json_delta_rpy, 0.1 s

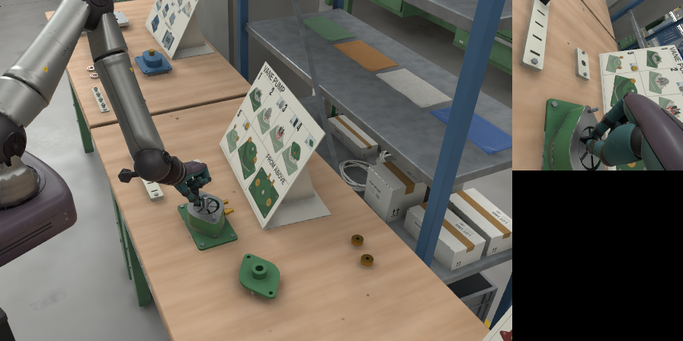R 468 -65 81, 25 -23 -94, 84 54 9, 0, tips 15 37 125, 17 52 126, 6 44 68, -10 41 60, -22 40 55. Base. Camera -226 -866 927, 61 53 -59, 66 -75 1

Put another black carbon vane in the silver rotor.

{"arm": {"position": {"x": 0.2, "y": -0.2, "z": -0.7}}}
